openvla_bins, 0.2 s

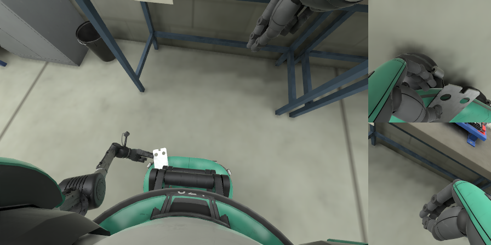R 157 -170 268, -16 33 93, 25 -90 36, 0, tips 15 43 122, 24 51 126, 5 50 125, -10 42 60, -22 41 55. L -205 214 782, 95 28 10, 17 -23 -96, 32, tips 16 -23 125, 24 -70 125, 6 -70 125, -10 -40 66, -22 -39 60. Base. Head 5 52. Camera 1065, -3 -29 -96

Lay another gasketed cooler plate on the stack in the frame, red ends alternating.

128 128 128 128 128 128 0 128 128 128 128 128 128 128 128 128 128 128 128 128 128 128 134 129 128 128 130 128 76 128 129 128 128 127 128 128 127 128 128 128 128 128 128 128 128 128 128 128 128
